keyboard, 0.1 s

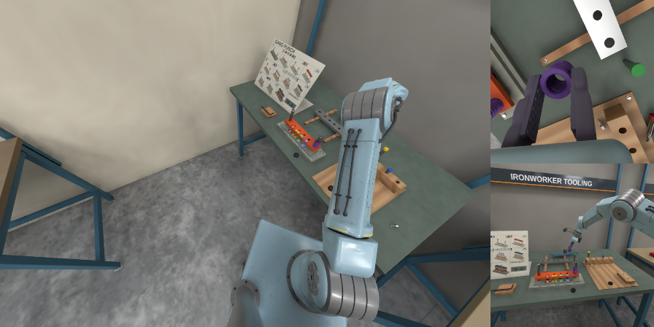R 510 542 613, -8 91 41, 98 0 20, 26. Camera 699, 0 84 54, 100 0 0

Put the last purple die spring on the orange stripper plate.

> a21 r3 w9 x26
